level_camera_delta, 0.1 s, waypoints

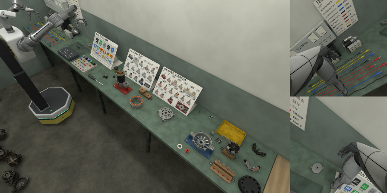R -748 942 1932, 0 100 0, 71 0 71, 92, tips 10 -3 134, 26 105 136, 7 105 135, -11 44 72. L -1407 950 2141, 0 100 0, -67 0 -74, 104, tips 9 10 133, 25 -112 135, 6 -113 135, -11 -113 131. Base. Camera 1254, 1 76 66, 100 -2 0

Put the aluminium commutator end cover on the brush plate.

R502501499500501500499t500500500i500501500m500500500r500500500 L501499499500500501500 B500527500
